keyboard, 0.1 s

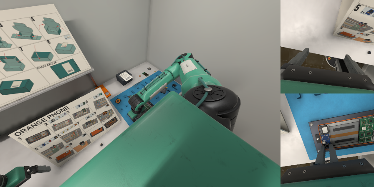R -20 655 270, 0 100 0, 77 0 64, 13. L -456 535 -63, 0 100 0, 73 0 68, 110. Base. Head -42 53. Camera 688, 0 80 60, 100 0 0

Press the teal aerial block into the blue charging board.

R> d2 r7 w4 q2
